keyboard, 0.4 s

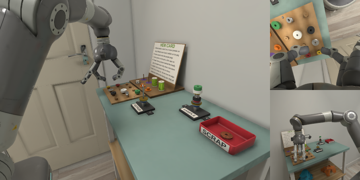R -147 221 698, 1 100 -1, -100 1 -3, 32, tips 0 -29 158, 30 123 158, 0 27 160, -30 125 157. Base. Camera 300, -3 38 92, 100 8 0

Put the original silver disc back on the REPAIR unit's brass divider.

> a5 f49 w5 q1
